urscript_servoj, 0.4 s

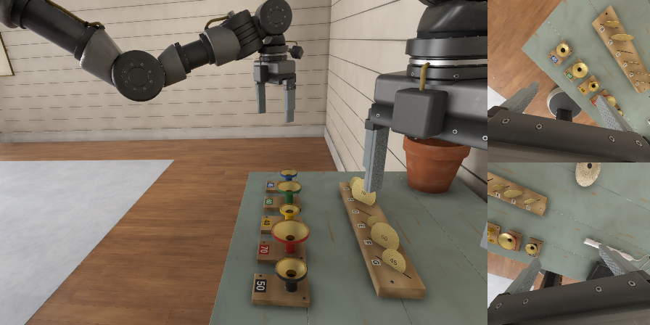R joints 85 47 -93 97 -84 -5 141, 516 -350 1074, 0 0 -100, 0 -100 0, 110. L joints 45 -12 -7 68 -7 -114 20, 640 107 1066, 0 0 -100, 0 -100 0, 110. Torso joints 930. Camera 247 -498 1231, 41 83 -38, 88 -47 -6
servoj([1.4768, 0.8130, -1.6224, 1.6971, -1.4599, -0.0788, 2.4524]) # right
rq_move(0) # right
servoj([0.7886, -0.2033, -0.1269, 1.1804, -0.1256, -1.9905, 0.3483]) # left
rq_move(0) # left
set_torso([0.930])

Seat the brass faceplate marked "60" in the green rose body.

servoj([1.4775, 0.8080, -1.6231, 1.6943, -1.4614, -0.0787, 2.4546]) # right
servoj([0.7895, -0.2019, -0.1233, 1.1769, -0.1262, -1.9879, 0.3455]) # left
